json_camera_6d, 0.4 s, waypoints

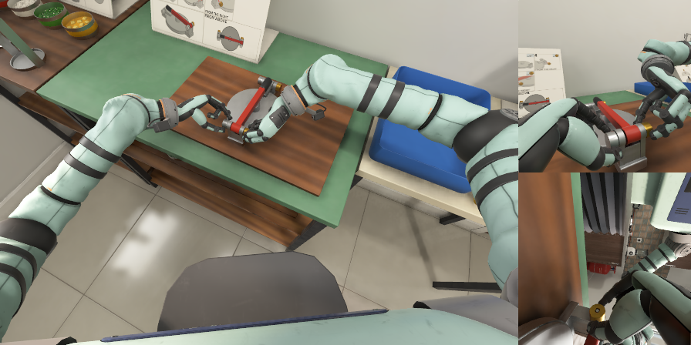R -25 -97 531, -69 4 72, -44 77 -46, 13, tips 11 20 104, 13 55 105, 6 37 58. L -85 -123 543, 72 45 53, -43 89 -16, 13, tips 13 -21 104, 13 -57 105, 6 -36 60. Base. Head -5 54. Camera 504, 1 -43 -90
{"right": {"position": [-0.025, -0.097, 0.531], "rotation": [0.575, 0.637, 0.513, -0.442, 0.770, -0.461], "gripper": 0.013, "thumb": [0.011, 0.020, 0.104], "index": [0.013, 0.055, 0.105], "middle": [0.006, 0.037, 0.058]}, "left": {"position": [-0.085, -0.123, 0.543], "rotation": [0.537, 0.116, -0.836, -0.433, 0.888, -0.155], "gripper": 0.013, "thumb": [0.013, -0.021, 0.104], "index": [0.013, -0.057, 0.105], "middle": [0.006, -0.036, 0.060]}, "base": [0.000, 0.000, 0.000], "head": [-0.085, 0.946]}

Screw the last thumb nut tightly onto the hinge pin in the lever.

{"right": {"position": [-0.025, -0.093, 0.533], "rotation": [0.808, 0.159, 0.567, -0.349, 0.905, 0.243], "gripper": 0.014, "thumb": [0.012, 0.020, 0.104], "index": [0.013, 0.056, 0.105], "middle": [0.006, 0.037, 0.060]}, "left": {"position": [-0.085, -0.125, 0.545], "rotation": [0.752, -0.254, -0.608, -0.403, 0.553, -0.729], "gripper": 0.013, "thumb": [0.013, -0.021, 0.104], "index": [0.013, -0.057, 0.105], "middle": [0.006, -0.036, 0.062]}, "base": [0.000, 0.000, 0.000], "head": [-0.086, 0.943]}
